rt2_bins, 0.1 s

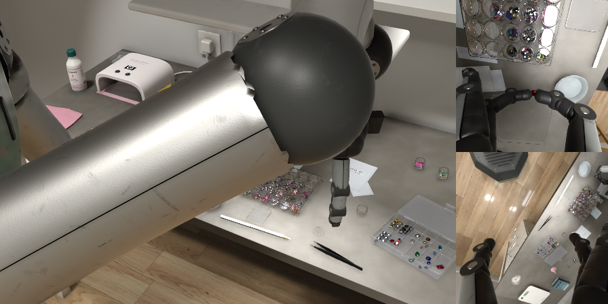R 558 46 329, -4 18 -98, 16 97 17, 121, tips 0 -71 145, 23 103 129, 0 68 147, -23 103 129. L 496 449 47, 4 1 -100, -67 -74 -4, 3, tips 0 13 128, 23 -89 140, 0 -7 130, -23 -89 140. Camera 283 -529 860, 17 78 -60, 97 -24 -4

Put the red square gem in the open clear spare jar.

0 128 131 122 151 136 109 45 128 130 128 128 128 128 128 125 128 128 128 128 133 111 130 128 125 128 255 128 128 128 128 128 128 128 128 128 128 128 128
